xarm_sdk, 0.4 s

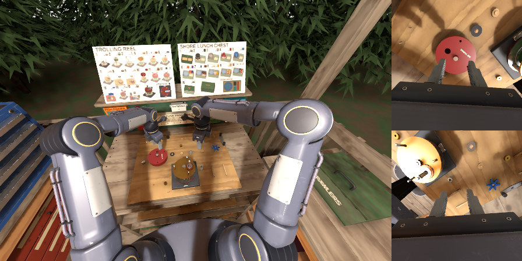R 475 -95 207, 0 0 -100, 88 -48 0, 38. L 565 146 127, 0 0 -100, -76 -65 0, 44. Base. Camera 55 -11 723, 71 -10 -70, -14 -99 0
right.set_servo_cartesian([474.7, -95.4, 207.0, 179.9, 0.0, 61.4])
right.set_gripper_position(297)
left.set_servo_cartesian([565.2, 146.1, 126.7, -179.8, 0.1, -49.1])
left.set_gripper_position(343)
base.move(0.0, 0.0, 0.0)

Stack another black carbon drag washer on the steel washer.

right.set_servo_cartesian([537.0, -167.5, 191.0, 179.8, -0.3, 46.7])
left.set_servo_cartesian([565.4, 78.0, 85.5, -180.0, 0.3, -54.4])
base.move(0.0, -0.1, 0.0)
